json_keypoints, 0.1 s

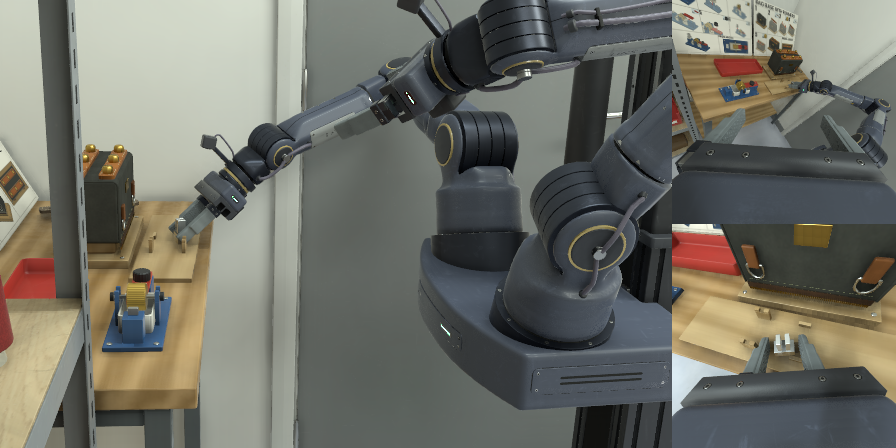R 535 -375 26, 74 19 -64, 25 -97 0, 41. L 318 142 354, 47 -76 -45, -66 -64 40, 110. Base. Camera 569 1213 551, -18 -93 -30, -98 18 3
{"right": {"points": [446.4, -397.4, 103.6, 527.8, -345.0, 26.4, 543.0, -404.0, 26.4]}, "left": {"points": [261.6, 233.5, 408.5, 275.0, 100.7, 380.0, 360.2, 184.1, 328.2]}, "base": [0.0, 0.0, 0.000]}

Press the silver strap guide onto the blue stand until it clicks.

{"right": {"points": [446.2, -396.0, 103.9, 527.5, -343.7, 26.6, 542.7, -402.7, 26.7]}, "left": {"points": [261.6, 233.6, 408.4, 275.0, 100.8, 379.9, 360.3, 184.1, 328.1]}, "base": [0.1, 0.0, 0.000]}
